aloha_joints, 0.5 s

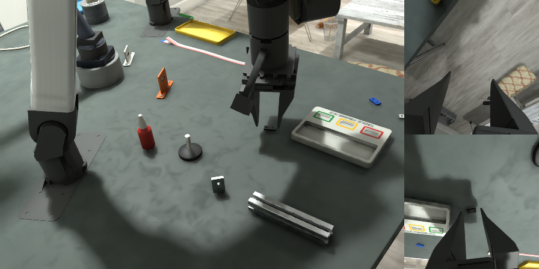R joints 22 19 102 54 83 -63, 386 -188 28, 2 13 -99, -100 9 -1, 33. L joints 1 26 76 80 90 1, 398 296 109, -2 0 -100, -1 100 0, 75. Camera 412 -677 410, -22 74 -63, 98 18 -12
[0.012, 0.453, 1.319, 1.394, 1.574, 0.025, 1.00, 0.387, 0.339, 1.786, 0.951, 1.454, -1.095, 0.44]

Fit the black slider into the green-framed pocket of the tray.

[0.012, 0.453, 1.319, 1.394, 1.574, 0.025, 1.00, 0.383, 0.345, 1.800, 0.929, 1.446, -1.090, 0.40]
